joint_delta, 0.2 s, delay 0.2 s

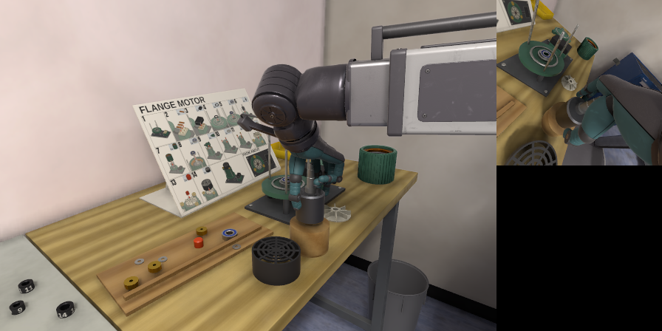R joints -12 86 27 -35 -98 107, 546 -10 935, 0 0 -100, -12 -99 0, 68, tips 15 6 122, 24 90 123, 7 89 123, -9 32 79, -18 32 70. Torso joints 667. Base. Camera 296 501 1194, 58 -74 -33, -80 -60 -4

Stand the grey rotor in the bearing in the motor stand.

R500501500500500500489t500506500i500494500m500495500r500500500l501501500 B500500500
